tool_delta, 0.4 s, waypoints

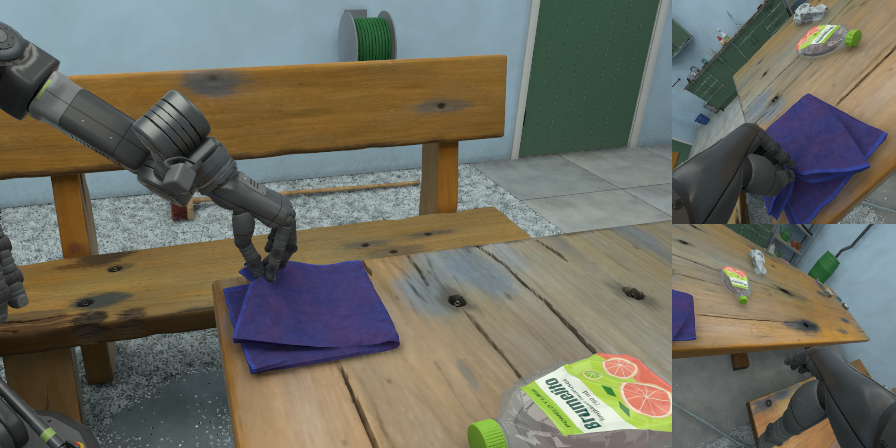R -290 235 396, 0 100 0, 87 0 -50, 96, tips 15 -12 123, 21 106 124, 4 106 125, -13 107 122, -28 104 102. L -92 402 693, 0 100 0, -100 0 -10, 0, tips 14 -37 125, 22 -51 126, 3 -50 125, -13 -47 122, -28 -49 109. Camera 1209, 0 43 90, 100 0 0

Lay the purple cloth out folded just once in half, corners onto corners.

R500500500 L486391402500500495500t506461479i496523488m502509495r500500500l500499500
